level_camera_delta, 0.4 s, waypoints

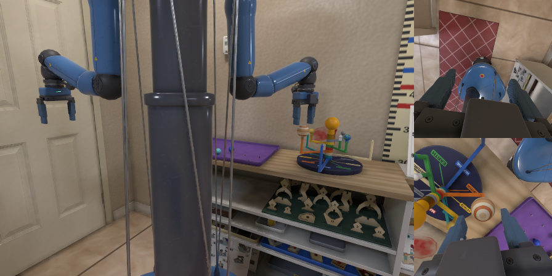R 407 139 959, 1 100 1, -94 1 -34, 62. L -589 113 902, -3 100 2, 52 0 85, 94. Base. Camera 339, 0 21 98, 100 1 0

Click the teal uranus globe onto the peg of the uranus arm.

R440499552500490500500 L500500500500500500500 B500500500
